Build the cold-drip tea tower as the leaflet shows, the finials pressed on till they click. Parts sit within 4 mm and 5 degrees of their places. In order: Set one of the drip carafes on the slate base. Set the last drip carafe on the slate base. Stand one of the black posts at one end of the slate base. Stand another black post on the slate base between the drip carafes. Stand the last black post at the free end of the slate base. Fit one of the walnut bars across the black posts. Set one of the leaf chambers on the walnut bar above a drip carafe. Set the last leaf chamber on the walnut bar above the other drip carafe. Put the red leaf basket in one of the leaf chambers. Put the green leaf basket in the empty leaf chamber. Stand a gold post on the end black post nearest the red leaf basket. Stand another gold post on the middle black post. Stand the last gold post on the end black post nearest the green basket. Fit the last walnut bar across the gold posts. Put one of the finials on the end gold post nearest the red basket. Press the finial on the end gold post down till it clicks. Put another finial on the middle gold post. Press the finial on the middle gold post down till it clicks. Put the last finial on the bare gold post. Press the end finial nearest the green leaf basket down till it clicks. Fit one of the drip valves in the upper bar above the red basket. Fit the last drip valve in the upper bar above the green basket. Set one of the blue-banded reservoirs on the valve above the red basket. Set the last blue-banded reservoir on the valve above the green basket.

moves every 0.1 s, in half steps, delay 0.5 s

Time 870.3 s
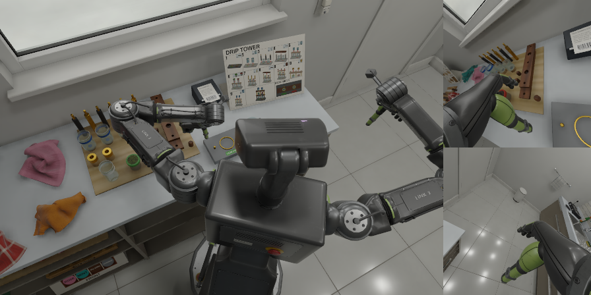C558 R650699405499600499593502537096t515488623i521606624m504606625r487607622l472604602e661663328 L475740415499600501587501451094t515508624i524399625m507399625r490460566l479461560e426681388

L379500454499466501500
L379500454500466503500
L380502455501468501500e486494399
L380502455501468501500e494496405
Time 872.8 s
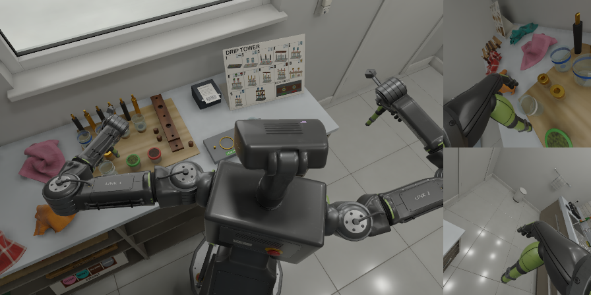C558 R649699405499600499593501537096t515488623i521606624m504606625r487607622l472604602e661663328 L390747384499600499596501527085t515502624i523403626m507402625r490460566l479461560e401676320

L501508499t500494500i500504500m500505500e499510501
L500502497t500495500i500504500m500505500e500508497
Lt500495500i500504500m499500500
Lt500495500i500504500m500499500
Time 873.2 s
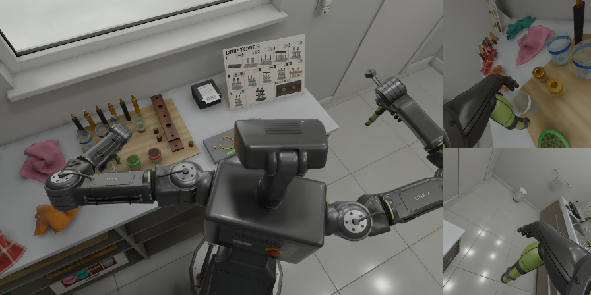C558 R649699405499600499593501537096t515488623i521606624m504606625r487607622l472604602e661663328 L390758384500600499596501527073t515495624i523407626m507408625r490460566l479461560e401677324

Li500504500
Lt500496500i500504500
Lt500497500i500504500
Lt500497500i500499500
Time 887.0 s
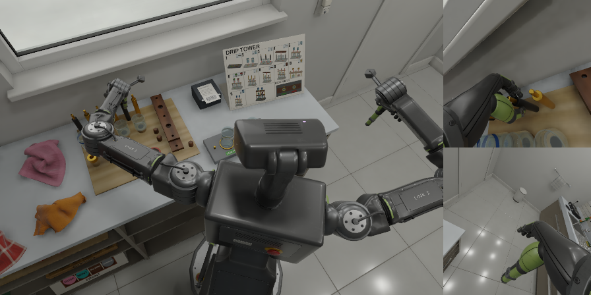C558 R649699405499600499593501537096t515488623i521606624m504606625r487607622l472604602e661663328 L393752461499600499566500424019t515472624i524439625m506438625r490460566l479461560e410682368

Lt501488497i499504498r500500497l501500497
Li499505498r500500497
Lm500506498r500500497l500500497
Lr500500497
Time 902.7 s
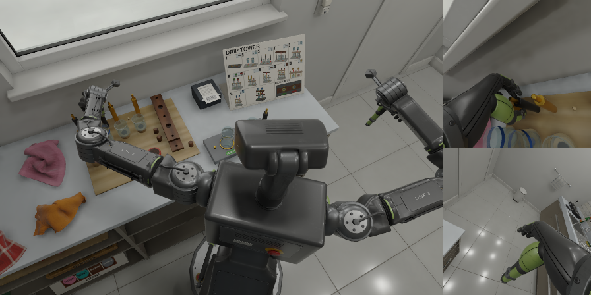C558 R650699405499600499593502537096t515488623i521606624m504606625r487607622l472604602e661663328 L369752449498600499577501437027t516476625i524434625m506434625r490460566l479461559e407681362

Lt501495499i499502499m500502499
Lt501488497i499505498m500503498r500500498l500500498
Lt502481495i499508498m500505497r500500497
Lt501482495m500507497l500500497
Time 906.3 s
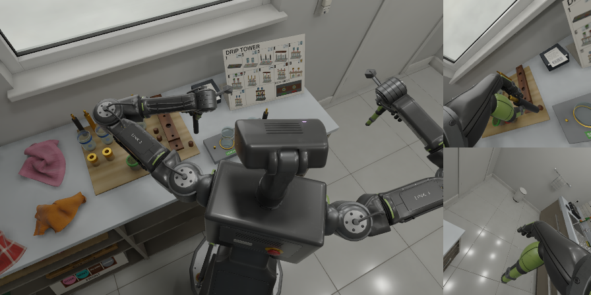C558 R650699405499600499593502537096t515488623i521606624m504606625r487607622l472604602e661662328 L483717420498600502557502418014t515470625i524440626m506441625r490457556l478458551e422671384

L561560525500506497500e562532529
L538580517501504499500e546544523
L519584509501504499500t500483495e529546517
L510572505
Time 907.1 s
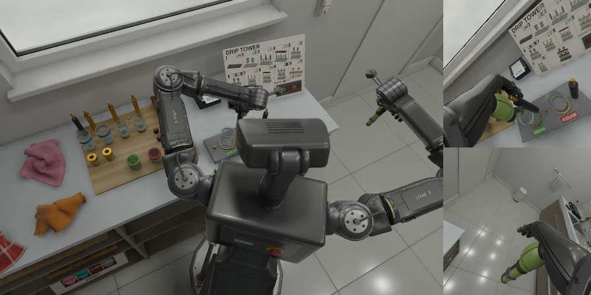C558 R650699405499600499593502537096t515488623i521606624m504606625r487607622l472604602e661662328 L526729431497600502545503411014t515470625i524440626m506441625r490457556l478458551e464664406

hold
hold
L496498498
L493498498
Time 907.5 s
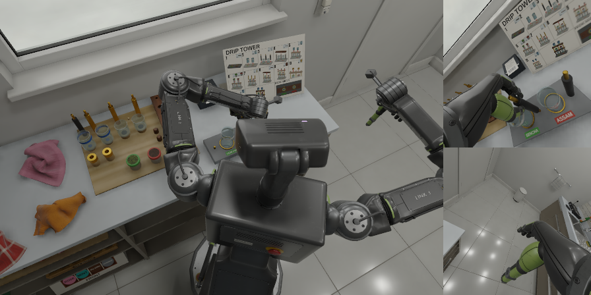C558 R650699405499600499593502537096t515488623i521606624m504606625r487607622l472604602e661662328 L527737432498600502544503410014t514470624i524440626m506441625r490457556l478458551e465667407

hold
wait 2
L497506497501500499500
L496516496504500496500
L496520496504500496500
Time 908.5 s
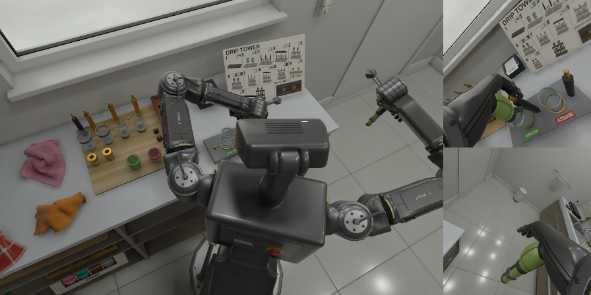C558 R650699405499600499593502537096t515488623i521606624m504606625r487607622l472604602e661662328 L526739431500600504544504410014t514470624i524440626m506441625r490457556l478458551e464669407

hold
hold
L497500497
L497502497
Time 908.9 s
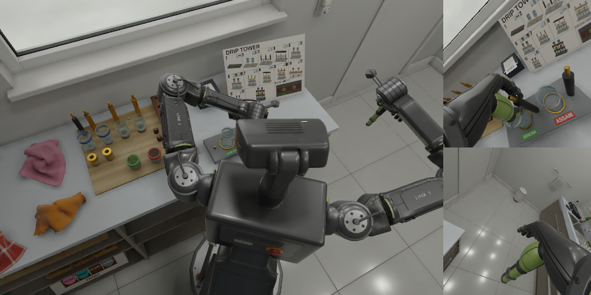C558 R650699405499600499593502537096t515488623i521606624m504606625r487607622l472604602e661662328 L526741431501600505544504410014t514470624i524440626m506441625r490457556l478458551e463670407

L499506499
L499506499
L499506499
L499506499
L497508497
L496508498
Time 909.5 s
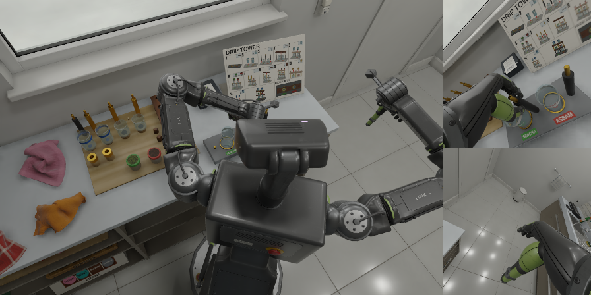C558 R650699405499600499593502537096t515488623i521606624m504606625r487607622l472604602e661662328 L526742431501600505544504410014t514470624i524440626m506441625r490457556l478458551e463671407

L497508500
L497508500
L497506497
L497502497t503483495i498510496
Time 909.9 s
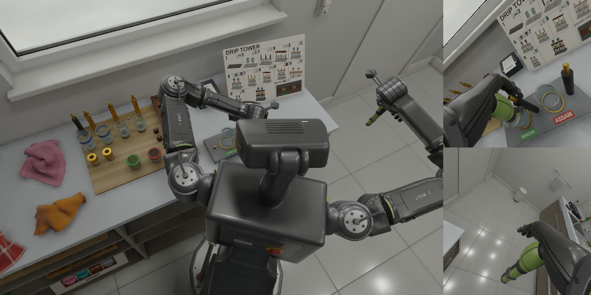C558 R650699405499600499593502537096t515488623i521606624m504606625r487607622l472604602e661662328 L526744431501600505544504410014t514470624i524440626m506441625r490457556l478458551e464672407

hold
hold
Lt501491498i499505499m500503499
L496500498t499500500i500500501m500500501
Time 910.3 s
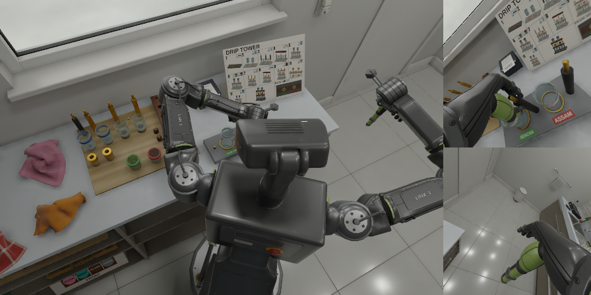C558 R650699405499600499593502537096t515488623i521606624m504606625r487607622l472604602e661662328 L526746431501600505544504410014t514470624i524440626m506441625r490457556l478458551e464673408

L496498498t500502500i500498500m500498500
L497496497t500504500i500496500m500496500
L499486499t500509499i500488499m500488499r500501502l500501501
L496472498t501521499i500476499m500476499r500504503l501502505e500478497
L489452500t501516500i500481500m500480500r500501505l500501503
L477436499500498500500t501510500r500501503l501502505
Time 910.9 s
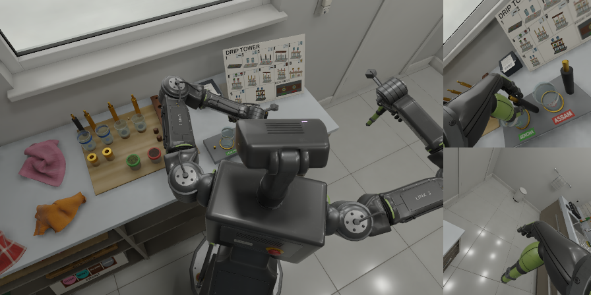C558 R650699405499600499593502537096t515488623i521606624m504606625r487607622l472604602e661662328 L526746431501600505544504410016t514471625i524440626m506440626r490457556l478458551e464673408

L453438500500496500500i500498500m500497500r500499505l500501504
L425452501500492500500r500501505
L398472501497490500500r500501505e412488464
L381490501497490500500r500500502l501500501e399496452
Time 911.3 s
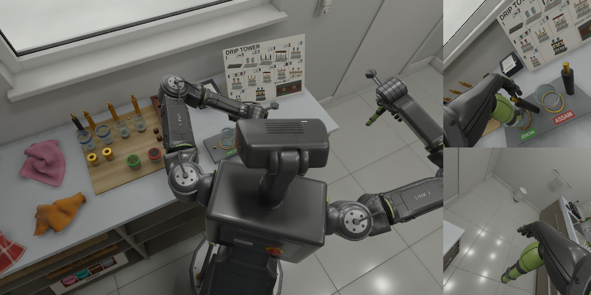C558 R650699405499600499593502537096t515488623i521606624m504606625r487607622l472604602e661662328 L526743431501600505544504410037t514480624i524428626m506428625r490458557l478459552e464671407

L374500502500488500500r500500501l501500501e398506442
L371504502499488501500e399514432
L374502502499488501500e404520425
L374500502499488501500e411522419
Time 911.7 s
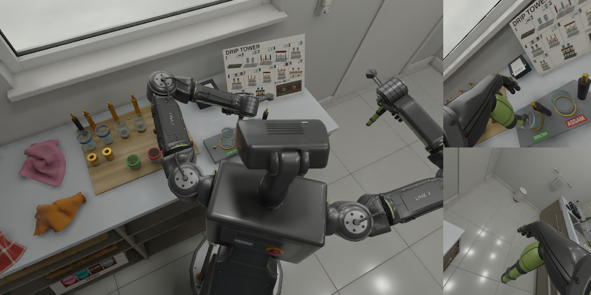C558 R650699405498600499593502537096t515488623i521606624m504606625r487607622l472604602e661663328 L517731432500600505547505412059t515490624i524417626m506416625r490459563l478461558e453665403

L373502500499488501500e424522415
L374502502500486500500
L374502502500486500500
L372502503499488501500
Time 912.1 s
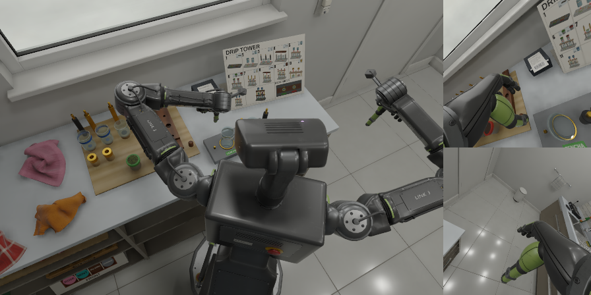C558 R650699405499600499593502537096t515488623i521606624m504606625r487607622l472604602e661662328 L490731432500600504554503416059t515490624i524417626m506416625r490460566l479461559e431666391

L374502502500488503500
L375502501500488503500
L375502501500488500500
L374500502500488500500
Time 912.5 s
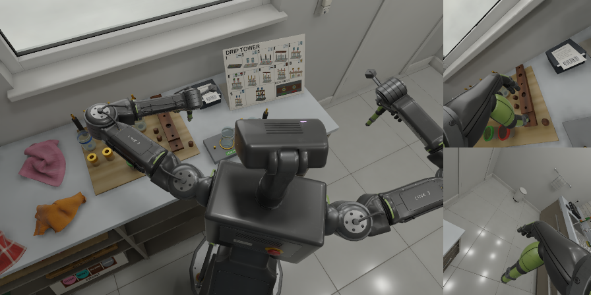C558 R650699405499600499593502537096t515488623i521606624m504606625r487607622l472604602e661662328 L460731433500600502563502422059t515490624i524417626m506416625r490460566l479461559e410673367

L374500502500488503500
L375500501500486503500
L375502501500486500500e498514477
L375502501500488500500
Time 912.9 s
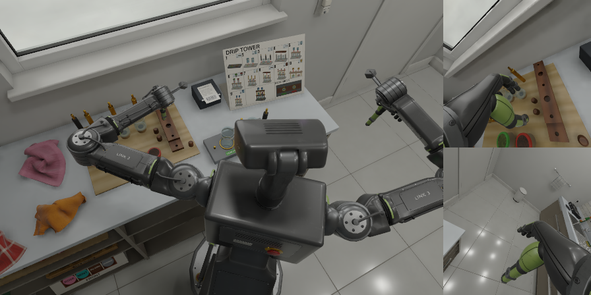C558 R649699405499600499593502537096t515488623i521606624m504606625r487607622l472604602e661662328 L433732434499600501569501428059t515490624i524417626m506416625r490460566l479461559e404679352

L377500502500488503500
L377500502500488503500
L377500502501488501500
L377500502501488501500
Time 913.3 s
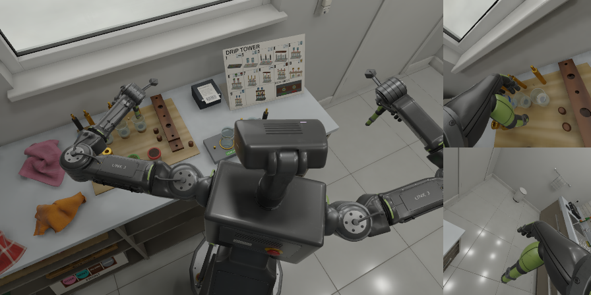C558 R649699405499600499593502537096t515488623i521606624m504606625r487607622l472604602e661662328 L405733435499600500576501435059t515490624i524417626m506416625r490460566l479461559e402682344

L382498502500488503500
L388500502500488503500
L405498503500490503500
L426496503501492501500e522482562
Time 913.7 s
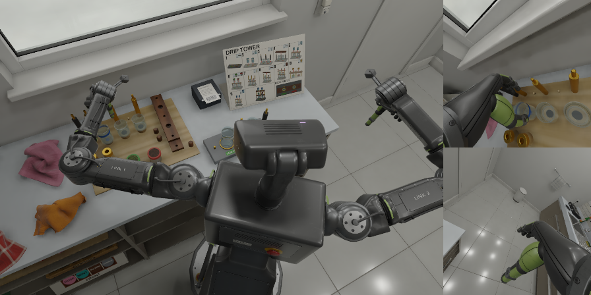C558 R649699405499600499593501537096t515488623i521606624m504606625r487607622l472604602e661662328 L378734436499600498581500442059t515490624i524417626m506416625r490460566l479461559e402682345

Re501502499 L462496503e515488540
L490496501e506496516
Le501500504
hold
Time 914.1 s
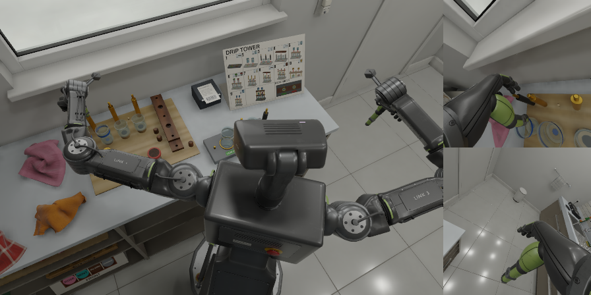C558 R649699405499600499593501537096t515488623i521606624m504606625r487607622l472604602e661662328 L355735437499600497585499448059t515490624i524417626m506416625r490460566l479461559e404679353

hold
hold
hold
L504496499
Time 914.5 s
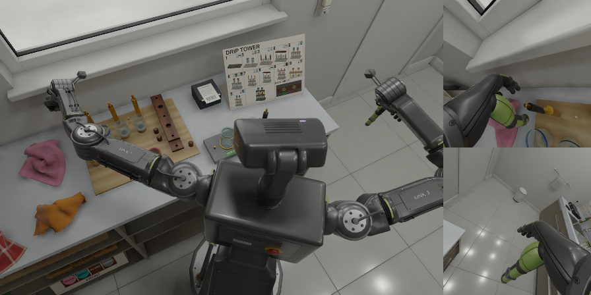C558 R649699405499600499593502537096t515488623i521606624m504606625r487607622l472604602e661663328 L344735437499600497587499451059t515490624i524417626m506416625r490460566l479461559e407677361

L506494497
L506494497
hold
hold
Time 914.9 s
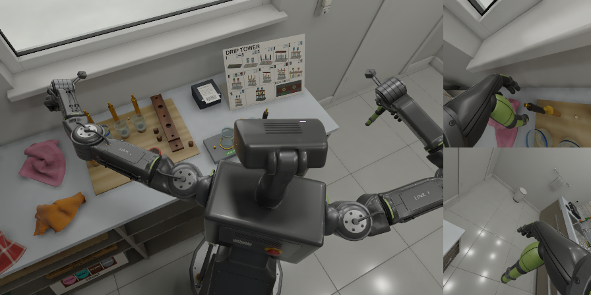C558 R649699405499600499593501537096t515488623i521606624m504606625r487607622l472604602e661663328 L345735437499600497587500451059t515490624i524417626m506416625r490460566l479461559e407677361

L502500496t500498500i500501500m501501500
L502520496t500495500i500505500m501505500
L503542494t500495500m500505500
L503554497t500495500i500505500m500505500
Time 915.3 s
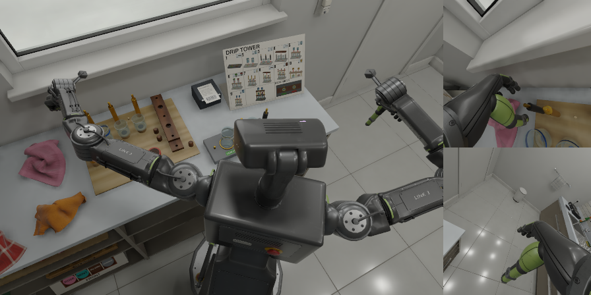C558 R649699405499600499593501537096t515488623i521606624m504606625r487607622l472604602e661663328 L345735437499600498587500451059t515490624i524417626m506416625r490460566l479461559e407677361

L503556497501500501500t500496500i500505500m500505500
L502546496t500496500i500505500m500505500
L502532496t500496500i500505500m500505500
L501518499t500496500i500506500m500505500
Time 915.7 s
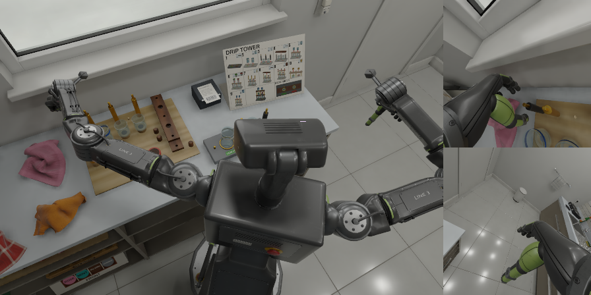C558 R649699405499600499593501537096t515488623i521606624m504606625r487607622l472604602e661663328 L345737437499600497587500451056t515489624i524418626m507418625r490460566l479461559e407677361

L501506499t500496500i500506500m500505500
L503500497t500496500i500506500m500505500
Lt500496500i500506500m500505500
Lt500496500i500506500m500505500
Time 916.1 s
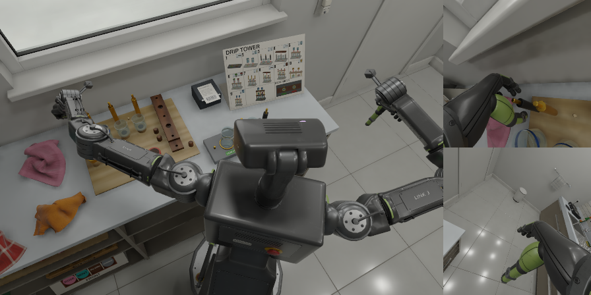C558 R649699405499600499593501537096t515488623i521606624m504606625r487607622l472604602e661663328 L345749437498600498587500451044t515483624i524425626m506425625r490460566l479461559e408680363

L500496497t500496500i500506500m500505500
Lt500496500i500506500m500505500
Lt500495500i500506500m500505500
Lt500495500i500506500m500505500
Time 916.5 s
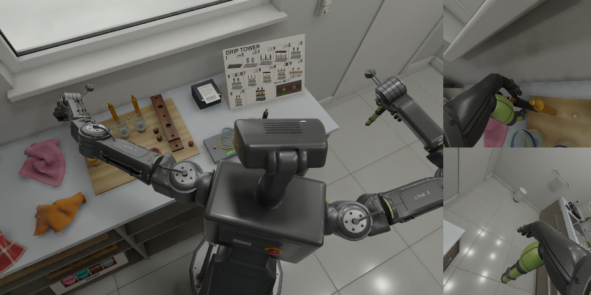C558 R649699405499600499593501537096t515488623i521606624m504606625r487607622l472604602e661663328 L346752437498600498587500451033t515479624i524432626m506431625r490460566l479461559e409681365

Lt499500500i500502499m500505500
Lm500505500
Lt500494498i499504498m500501499
Lt501486497i499506499m500502498r500500498l500500498
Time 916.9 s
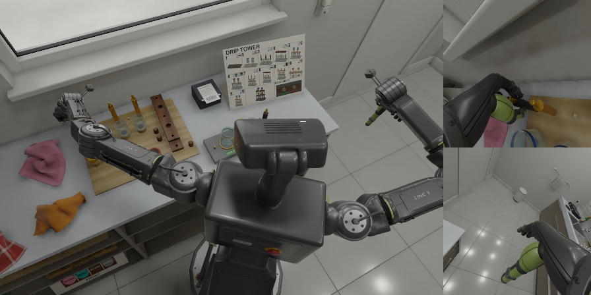C558 R649699405499600499593501537096t515488623i521606624m504606625r487607622l472604602e661663328 L345752437498600498587500451020t515474624i524440626m506437625r490460566l479461559e409681365

Lt501484496i499507498r500500497
Lt501487497m499504498l501500497
Li498508497m499505498r500500497
Lt502488497m499506498r500500497l501500498
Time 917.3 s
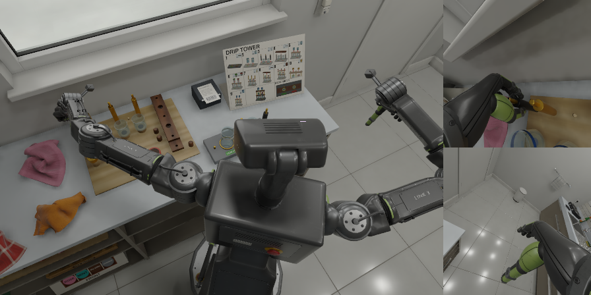C558 R649699405499600499593501537096t515488623i521606624m504606625r487607622l472604602e661663328 L345752437498600498587500451017t515474625i524442625m506442626r490460566l479461559e409681365

Ll500500498
Lt502487497i498508498r500500497l500500498
Ll500500498
L502496496t502486496i498509497r500499497l500499498
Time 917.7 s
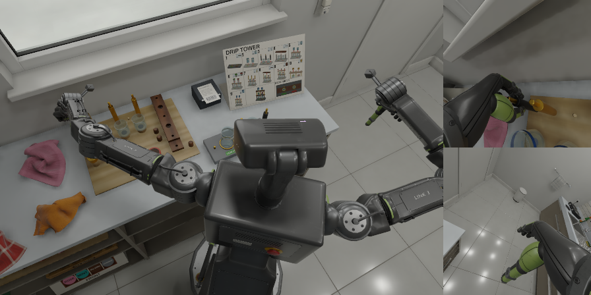C558 R649699405499600499593501537096t515488623i521606624m504606625r487607622l472604602e661663328 L345752437498600498587500451015t515471624i525443626m506440625r490460563l479461557e409681365

Ll500499498
hold
Lt502485496m500506497r499499498l500499499
Ll500499499
